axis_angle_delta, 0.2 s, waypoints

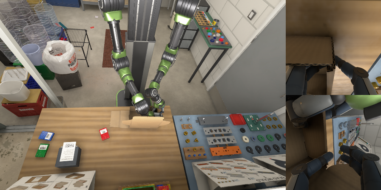R 531 99 891, 13 84 -52, -3 53 85, 14, tips 0 -9 140, 12 23 146, -12 23 147. L 457 113 830, 32 4 -95, 11 99 8, 6, tips 0 4 145, 12 -19 145, -12 -18 145. Base. Camera 927 -197 1853, -54 17 -82, 13 98 12

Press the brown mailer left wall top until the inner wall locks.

right position: -0.2 0.0 -1.5; rotation: -0.60 0.80 0.09 0.7; gripper: 6.2; thumb: 0.0 -4.7 0.7; index: 0.0 0.0 0.0; middle: 0.0 0.0 0.0
left position: 0.2 0.2 0.2; rotation: -0.86 0.49 0.14 0.6; gripper: 1.0; thumb: 0.0 0.3 0.0; index: 0.0 -0.2 -0.1; middle: 0.0 -0.2 -0.1
base: 0.0 0.0 0.0
